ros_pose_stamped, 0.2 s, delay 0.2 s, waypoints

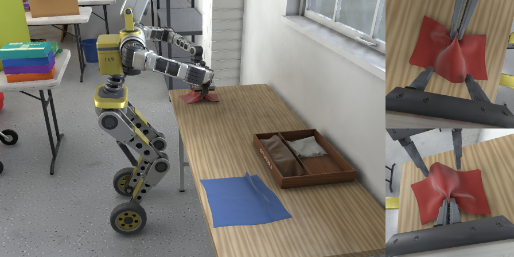R 410 32 43, -2 62 -79, 100 3 0, 4. L 403 131 47, 0 -34 -94, -100 -2 0, 77. Base. Camera 90 -1918 866, 12 88 -47, 99 -14 0
right_pose: {position: {x: 0.4096, y: 0.0319, z: 0.0429}, orientation: {x: -0.658, y: -0.679, z: -0.228, w: 0.233}}
right_gripper: {position: 0.0036}
left_pose: {position: {x: 0.4025, y: 0.1312, z: 0.0465}, orientation: {x: 0.705, y: -0.688, z: 0.122, w: 0.122}}
left_gripper: {position: 0.0773}
base: {forward: 0.0000, left: 0.0000, turn_left: 0.000}

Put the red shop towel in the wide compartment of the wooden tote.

right_pose: {position: {x: 0.4097, y: 0.0319, z: 0.0428}, orientation: {x: -0.658, y: -0.679, z: -0.228, w: 0.233}}
right_gripper: {position: 0.0000}
left_pose: {position: {x: 0.3993, y: 0.1254, z: 0.0341}, orientation: {x: 0.704, y: -0.689, z: 0.122, w: 0.122}}
